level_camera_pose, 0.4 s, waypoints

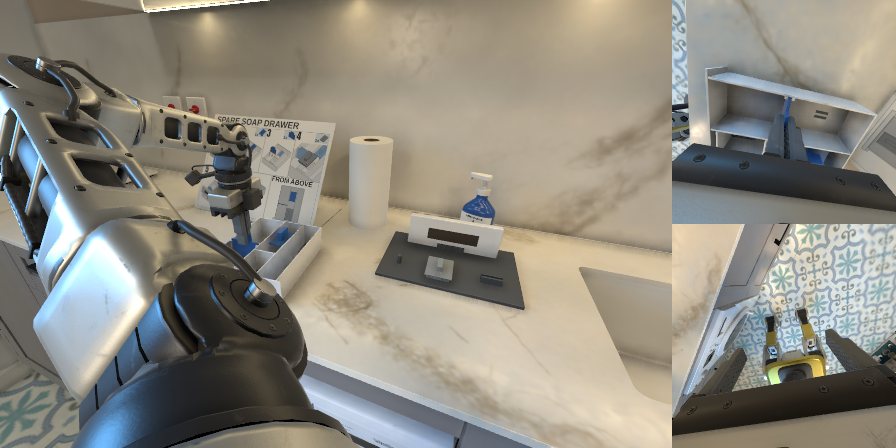R 228 140 -19, 0 100 0, 38 0 -93, 110. L -198 322 568, 1 100 1, 33 -1 94, 3. Head 68 27. Camera 388, 0 45 89, 100 0 0
R557535245500600500538500407110 L450580392501600501533499594003 E500500

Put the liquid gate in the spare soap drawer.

R557535245500600500537500407110 L450583392501600501533499594000
